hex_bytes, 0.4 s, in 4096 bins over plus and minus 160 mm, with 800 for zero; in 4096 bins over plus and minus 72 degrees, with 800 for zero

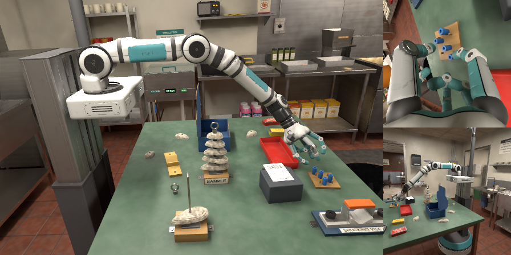R 449 554 893, 48 77 -43, -6 52 85, 52, tips 0 -49 147, 29 -9 149, -13 -17 93, -18 25 149, -47 -15 147. Base. Camera 633, -2 41 91, 100 5 0

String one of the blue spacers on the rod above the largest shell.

80B80483C800800800B548008008007D78087F88008008008207D87EE800800800800800800
